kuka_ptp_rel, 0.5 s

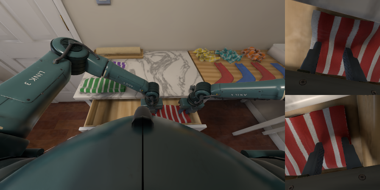R joints 86 58 -122 115 -108 57 -118, 357 -251 768, 0 5 -100, 2 -100 -5, 33. L joints 88 0 -122 93 -95 55 -83, 355 -53 768, -1 -5 -100, 3 -100 5, 40. Torso joints 384. Base. Head 0 54. Camera 102 0 1301, 58 0 -81, 0 -100 0

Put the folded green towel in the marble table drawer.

R: PTP_REL {A1 9.45, A2 1.67, A3 1.02, A4 5.77, A5 6.30, A6 7.89, A7 0.62}
R: GRIP(41.8)
L: PTP_REL {A1 7.35, A2 3.54, A3 4.63, A4 6.29, A5 5.57, A6 5.63, A7 -1.17}
L: GRIP(47.2)
SET_torso({t1 -1.7})
